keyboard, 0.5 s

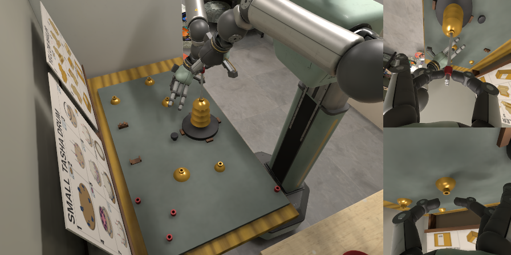R -87 730 867, -52 85 -10, 13 -4 -99, 25, tips 0 -22 129, 23 102 129, 0 20 131, -23 102 129. L 39 501 718, -27 85 45, -81 5 -58, 11, tips 0 17 129, 23 -84 143, 0 -12 131, -23 -78 145. Base. Camera 1680, 0 74 67, 100 0 0

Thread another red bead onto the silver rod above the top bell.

R> x1 L> f90 x11
